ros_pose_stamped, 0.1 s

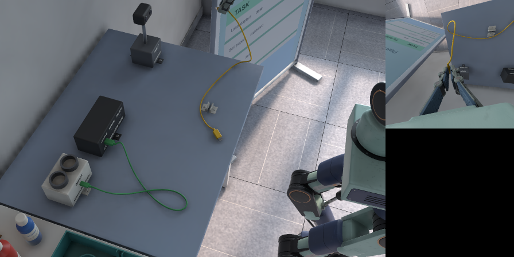R 515 -254 290, 31 -32 -90, -1 94 -34, 7. Base. Camera 316 782 1077, 17 -59 -79, -96 -28 0
pose: {position: {x: 0.5148, y: -0.2536, z: 0.2895}, orientation: {x: -0.033, y: 0.973, z: -0.168, w: 0.155}}
gripper: {position: 0.0070}
base: {forward: 0.0000, left: 0.0000, turn_left: 0.000}

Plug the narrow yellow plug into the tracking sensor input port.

pose: {position: {x: 0.5376, y: -0.2533, z: 0.2495}, orientation: {x: -0.058, y: 0.946, z: -0.287, w: 0.141}}
gripper: {position: 0.0001}
base: {forward: -0.0001, left: 0.0000, turn_left: 0.000}
